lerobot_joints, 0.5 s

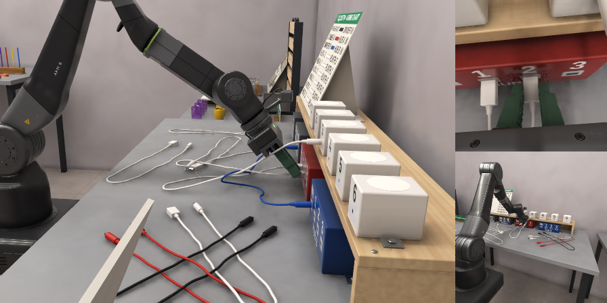R joints -7 38 86 -16 17 21, 711 3 46, 63 0 -77, 0 -100 0, 17. Torso joints 299. Base. Camera 642 -938 362, -8 96 -28, 100 9 1
{"j1.pos": -7.4, "j2.pos": 38.0, "j3.pos": 86.3, "j4.pos": -15.8, "j5.pos": 17.1, "j6.pos": 21.0, "grip.pos": 16, "t1.pos": 299.1, "forward.pos": 0.0, "left.pos": 0.0, "turn_left.pos": 0.0}

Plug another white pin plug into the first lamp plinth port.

{"j1.pos": -7.6, "j2.pos": 36.4, "j3.pos": 87.1, "j4.pos": -15.2, "j5.pos": 17.8, "j6.pos": 20.5, "grip.pos": 26, "t1.pos": 299.2, "forward.pos": 0.1, "left.pos": 0.0, "turn_left.pos": 0.0}
